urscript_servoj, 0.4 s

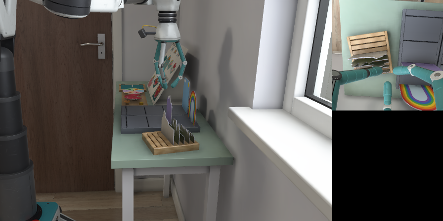R joints 73 33 -79 101 74 -93 -3, 595 -110 991, 3 0 -100, 38 93 1, 23, tips 0 -18 199, 16 9 199, -16 9 199. Torso joints 471. Camera 528 -1184 1234, 6 95 -30, 100 -5 3
servoj([1.2701, 0.5843, -1.3762, 1.7560, 1.2969, -1.6277, -0.0481])
rq_move(221)
set_thumb([0.000, -0.018, 0.199])
set_index([0.016, 0.009, 0.199])
set_middle([-0.016, 0.009, 0.199])
set_torso([0.471])

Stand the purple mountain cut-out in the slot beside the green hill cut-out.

servoj([1.3348, 0.4621, -1.4501, 1.6641, 1.3470, -1.5959, -0.7742])
rq_move(220)
